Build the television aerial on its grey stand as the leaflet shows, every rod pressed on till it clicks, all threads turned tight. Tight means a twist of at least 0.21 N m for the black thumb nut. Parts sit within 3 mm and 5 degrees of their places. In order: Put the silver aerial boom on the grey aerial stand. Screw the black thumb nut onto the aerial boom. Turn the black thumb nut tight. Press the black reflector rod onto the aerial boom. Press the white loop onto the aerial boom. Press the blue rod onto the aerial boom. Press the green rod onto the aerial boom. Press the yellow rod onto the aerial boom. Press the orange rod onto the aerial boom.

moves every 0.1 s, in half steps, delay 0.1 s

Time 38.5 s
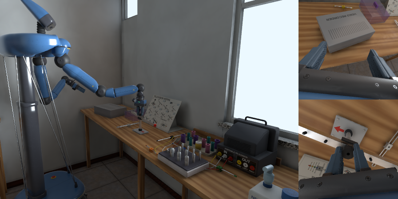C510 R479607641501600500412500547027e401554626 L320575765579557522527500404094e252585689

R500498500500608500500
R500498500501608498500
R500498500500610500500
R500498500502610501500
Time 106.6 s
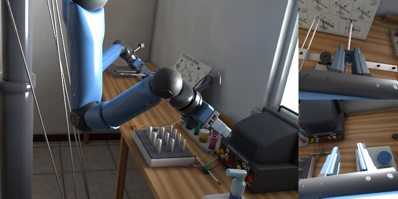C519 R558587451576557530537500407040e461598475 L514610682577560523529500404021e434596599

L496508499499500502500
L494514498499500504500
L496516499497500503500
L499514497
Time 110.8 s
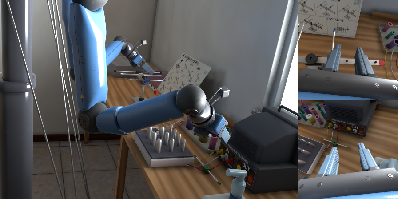C519 R563602473551563558576500435046e467597473 L517604668578561513516500401034e434596597

R517562585492440504500 L528466381501528498500
R517562585491440503500 L528466381499530496500
R517562585491440503500 L525466382499530496500
R517564583491440501500 L525466382499530497500
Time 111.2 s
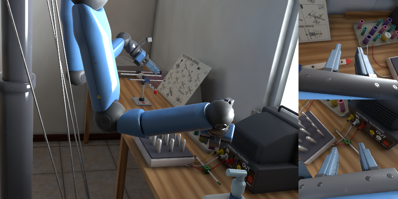C519 R566615489523568570595500470046e479595472 L522597646580559498498500400034e431597590

R518564580491440501500 L527468385499530497500
R515562566492446499500 L523470396499526497500
R511560545492456498500 L520476412499522497500
R503552522494472498500 L513482433499518497500
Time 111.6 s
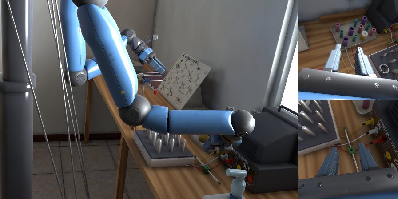C519 R570631508487573567598500518046e496588475 L528589619579558480475500403034e430598586

R498540506496484499500 L509486452498512499500
R496522499 L504490474498506499500
hold
hold
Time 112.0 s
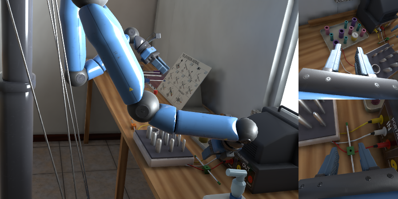C519 R570638510481574564596500529046e502585476 L529587610578558474468500405034e431598586

R500500500500500500500
hold
hold
hold
hold
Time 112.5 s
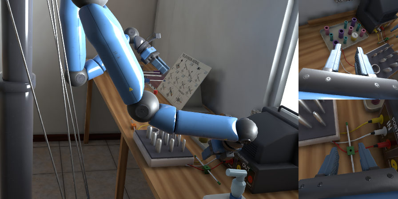C519 R570638510481574564596500529046e502585476 L529587610578557474468500405034e431598586

R499514510
R496532518
R495540522
R496540520
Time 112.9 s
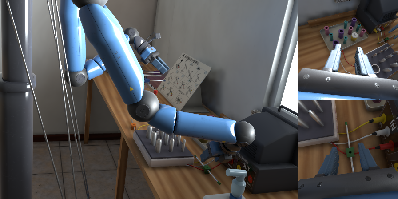C519 R570643512480574564596500529046e503585477 L529587610578557474468500405034e431598586

R498536512
R499532504
R500524500
R500514500
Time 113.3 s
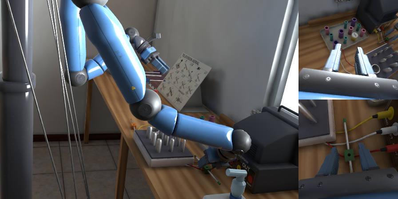C519 R569650514480574564596500529046e504584478 L529587610578557474468500405034e431598586

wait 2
R500500500
hold
R500500500500500500460
R500498500500500500460
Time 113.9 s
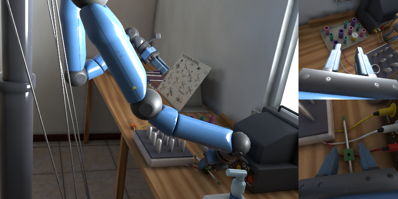C519 R569652514481574564596500529046e505584478 L529587610578557474468500405034e431598586

R500498500500500500460
R500500500500500500461
hold
hold
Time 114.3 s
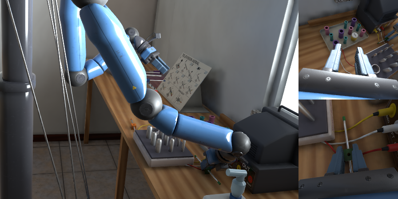C519 R570652514481574564596500529021e505584478 L529587610578557474468500405034e431598586

hold
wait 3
R498484499
R501464498500504500500
R504450495500516500500
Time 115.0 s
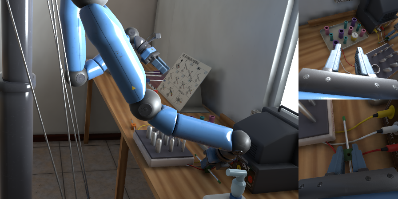C519 R570649514481574564596500529021e504584478 L530587610578557474468500405034e431598586

R503442490500530500500
R504436474502546501500
R507434458502558501500
R507436446502562501500
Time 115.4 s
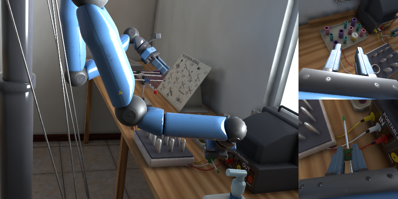C519 R571636510499574567600500502021e494590477 L530587610578557474468500405034e431598586

R509440440500562500500
R509442440500562500500
R507440439501562498500
R508442437501562498500
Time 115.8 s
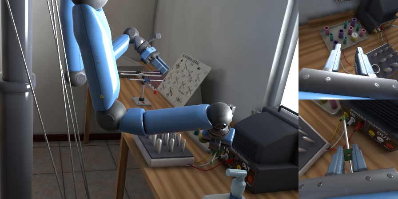C519 R572623497530574560590500456021e479595475 L529587610578557474468500405034e431598586

R506442435502562501500
R504442434502562501500
R506442435500562500500
R504450442498554499500
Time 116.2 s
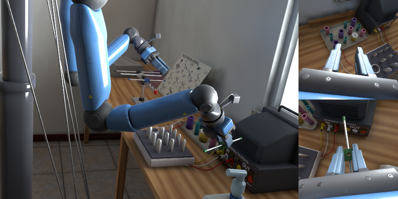C519 R573610483554574540559500420021e470597475 L529587610578557474468500405034e431598586

R503458453500546500500
R502468463500534500500
R500478473500524500500
R500488487500514500500
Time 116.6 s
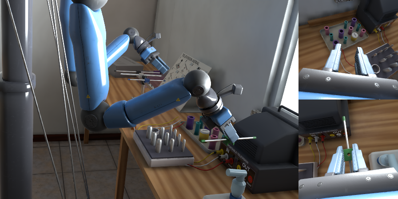C519 R574601473564574521532500405021e468597476 L529587610578557474468500405034e431598586

hold
R500500500
hold
hold
B500503500
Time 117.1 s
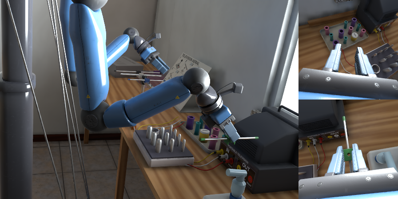C519 R574601472565574519528500404021e468597476 L529587610578557474468500405034e431598586

B499509500
B498516500
B497523500
B496529500
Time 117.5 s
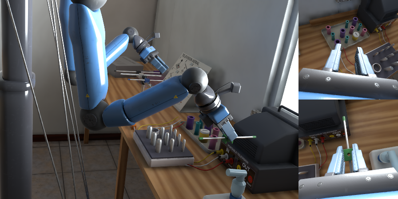C519 R573601475565574519528501404021e467597479 L528587614578558474468500405034e429598589

B495535500
B495539500
B495544500
B494547500
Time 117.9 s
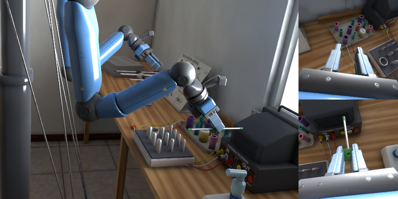C519 R566601491565574519528500404021e461597493 L521587629578557474468500405034e423598603

B493551500
B493553500
B493555500
B493556500
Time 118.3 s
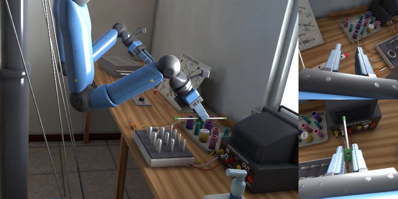C519 R556601512565574519528500404021e452597513 L512587650578557474468500405034e414598623

L500500500 B492557500
B493556500
B493555500
B493553500
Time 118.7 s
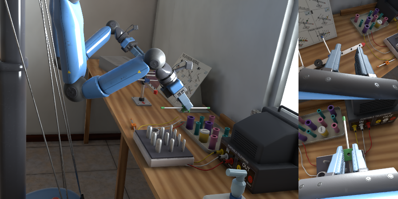C519 R546600535565574519528500404021e441597536 L501587674578557474468500405034e404598646

B493549500
B494546500
B495542500
B495537500
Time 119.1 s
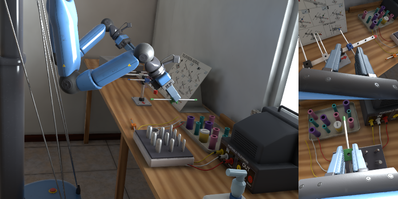C519 R537600555565574519528500404021e432597557 L492587694578557474468500405034e394598667

B496532500
B497526500
B497520500
B498513500
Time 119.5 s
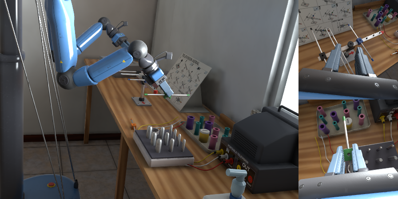C519 R531600568565574519528500404021e426597570 L487587706578557474468500405034e388598680

B499507500
B500504500
B500507500
B500514500
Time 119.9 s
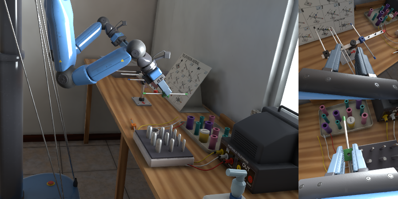C519 R530601570565574519528500404021e424597574 L486587708578557474468500405034e387598684

B500522500
B501530501
B501537501
B500542500
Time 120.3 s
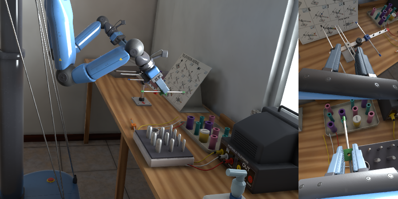C519 R528601580565574519528500404021e422597582 L483587718578558474469500405034e384598692

B500546500
B501550500
B501554500
B501558500
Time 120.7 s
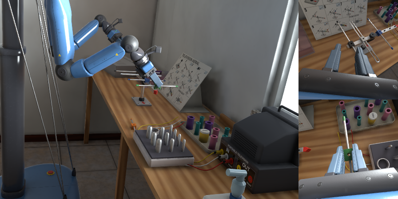C519 R522601600565574519528500404021e417597602 L477587739578557474468500405034e379598712

B501560500
B501561500
B501560500
B501559500
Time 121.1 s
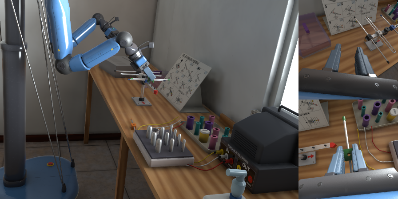C519 R514600627565574519528500404021e409597627 L469587765578557474468500405034e372598737

B501557500
B500555501
B500551501
B501547500
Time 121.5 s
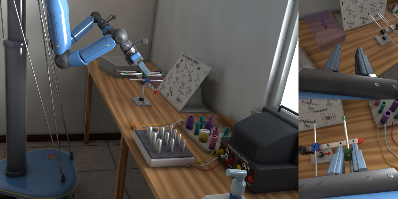C519 R507601651565574519528500404021e402597652 L462587789578557474469500405034e364598761

B501542500
B501536500
B500529500
B500523500
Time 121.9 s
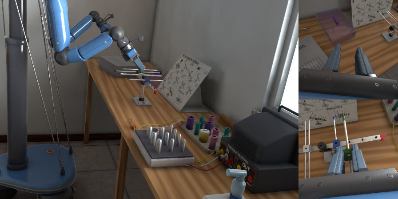C519 R503600668565574519528500404021e397597670 L457587807578557474469499405034e359598780

B500516500
B501508500
hold
hold
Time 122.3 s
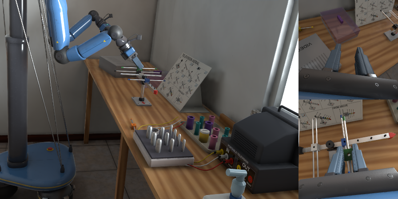C519 R501600674565574519528500404021e395597677 L456587812578557474469500405034e357598787

hold
hold
hold
hold
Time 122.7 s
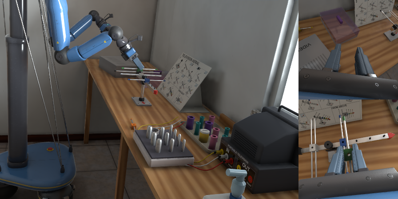C519 R501601673565574519528500404021e395597677 L456587811578558474469500405034e357598787

hold
hold
hold
R525510493
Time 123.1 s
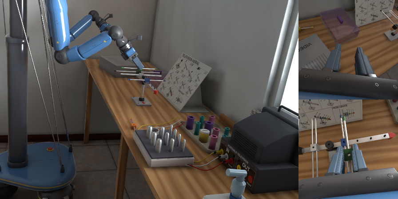C519 R501601673565574519528500404021e395597677 L456587812578557474469500405034e357598787

R552520489
R566526485
R564530485
R544532489498500499500
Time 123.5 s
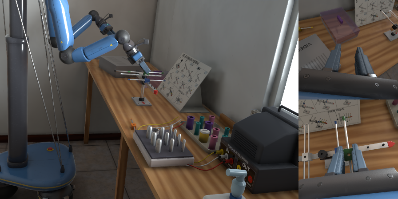C519 R512605671565574519528500404021e402596675 L456587812578557474469500405034e357598787

R518532495
R503518499
hold
hold
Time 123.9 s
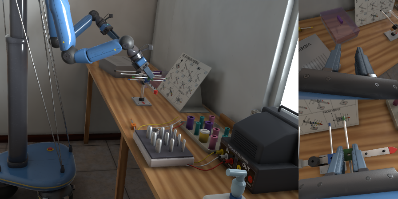C519 R516611670565574519528499404021e405595675 L456587811578557474469500405034e357598787

R500500500
hold
hold
R501506503
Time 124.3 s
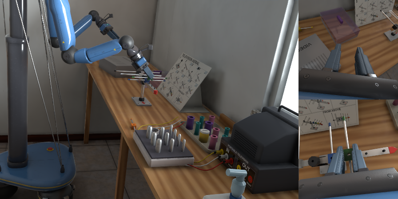C519 R516611670565574519528499404021e405595675 L456587812578557474469500405034e357598787

R501512504499498502500
R501514504
R501514503
R500514500
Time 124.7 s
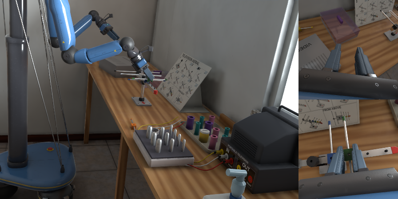C519 R517613670564574519529499404021e405595675 L456587812578557474469500405034e357598787

R500514500
R498512499
R498512499
hold
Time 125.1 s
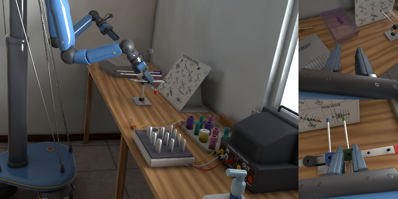C519 R517616670564574519529499404021e404595675 L456587811578557474469500405034e357598787

hold
hold
R500512500
R500524500
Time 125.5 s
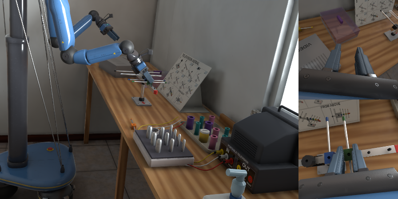C519 R517617670564574519529499404021e404595675 L456587812578557474469500405034e357598787

R500532500
R500542500
R500544500
R500540500
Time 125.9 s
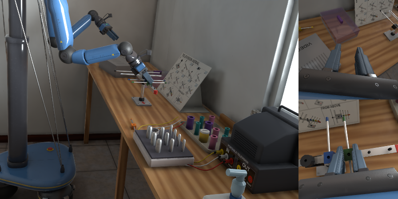C519 R517618670567572519529498404021e403595675 L455587812578557474469500405034e357597787

R500524500
R500508500
R502500501500500506500
R502494501
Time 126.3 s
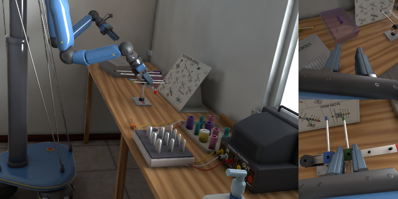C519 R517618670565574519529499404021e403596675 L456587812578557474469500405034e357598787

hold
hold
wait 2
R500494500500500500513
R500496500
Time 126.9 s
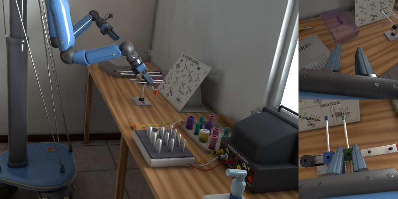C519 R517618670564574519529500404021e403596675 L456587811578557474469500405034e357598787

hold
hold
hold
R500502500
hold
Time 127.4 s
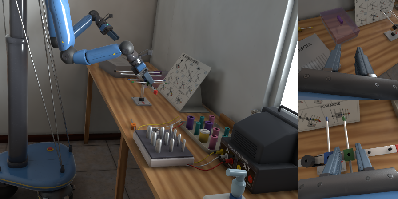C519 R517618670564574519529500404034e404595675 L456587812578557474469500405034e357598787

hold
hold
R500486500
R500472500
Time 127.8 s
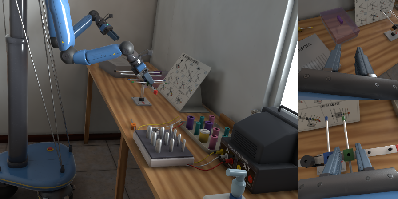C519 R517618670564574519529500404034e404595675 L456587812578557474469500405034e357598787

R500456500
R500446500500500500512
R501440498
R500442500
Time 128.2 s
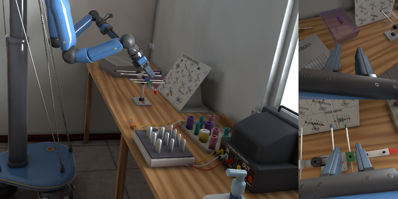C519 R517607670564574519529500404034e406595675 L456587812578557474469500405034e357598787

R500452500
R500466500
R500482500
hold
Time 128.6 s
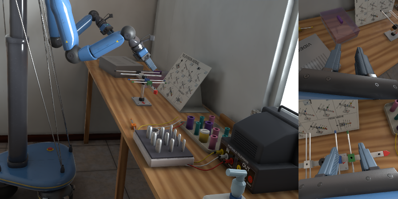C519 R517598670564574519529500404046e410593674 L456587812578557474469500405034e357598787

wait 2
B502501505
B505501513
R500500500 B508502523
B511503532
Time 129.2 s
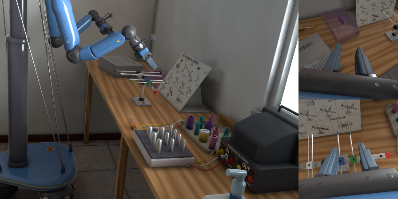C519 R518598674564574521531500405046e413593675 L455587814578557476470500405034e357598787

B515504541
B518505548
B520506555
B521507562
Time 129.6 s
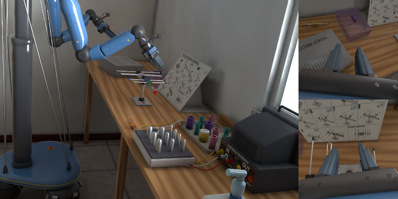C519 R529598698561574528542500409046e423593687 L449587829581557485482500402034e355598791

B523507568
B525508572
B527508576
B528509578
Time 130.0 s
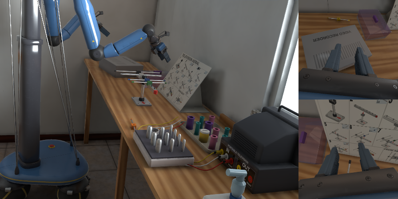C519 R539598741554574540559500420046e438593709 L435587854582557502502500400034e350598798

B528509580
B527509580
B527509579
B527509576
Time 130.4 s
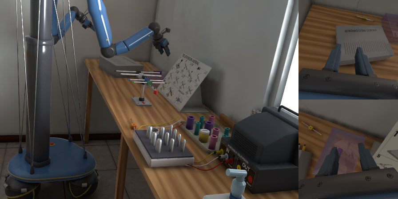C519 R540598795542574552577500436046e450593739 L411587879579558522527500404034e343598804

B526508573
B524507570
B522507565
B520506558
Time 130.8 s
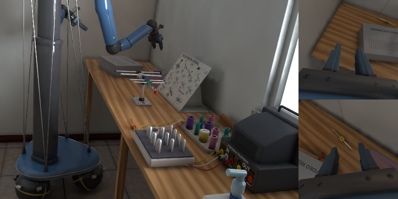C519 R529598844530574560590500455046e454593769 L384587897572557539548500412034e335598807

B518505550
B516504543
B513504535
B509503527
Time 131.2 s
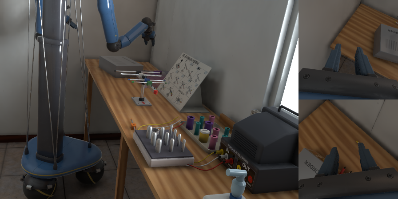C519 R514598876520574564596500470046e452593790 L363587905565557550561500421034e329598809

B505501517
B502500508
hold
hold
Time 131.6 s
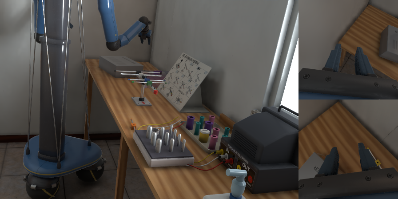C519 R508598887516574565597500476046e451593798 L355587907562557553566499424034e326598809

hold
hold
hold
R516518490503494499500
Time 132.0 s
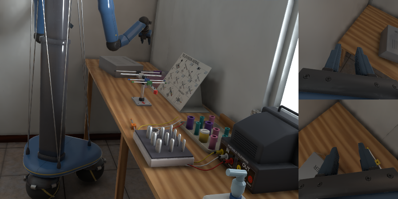C519 R508598886516574565597500476046e451593797 L356587907562557554566500424034e326598809

R535538478507488498500
R549556465511484499500
R559566460511482499500
R562570459511480499500
